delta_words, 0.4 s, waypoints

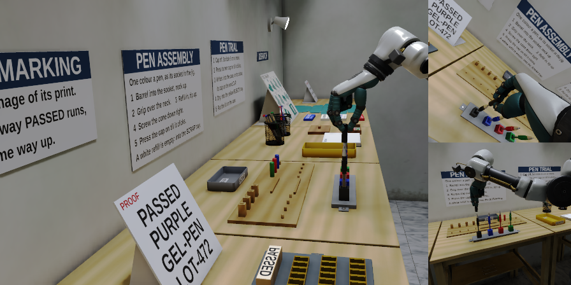R 313 192 1081, -8 100 0, -98 -8 20, 5, tips 14 36 124, 24 56 126, 6 57 126, -10 43 56, -22 41 51. Base. Camera 394, -1 20 98, 100 5 0

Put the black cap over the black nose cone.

R down 29 close 5t501508498i499495498m500497499r500500500l501500500 B500500500
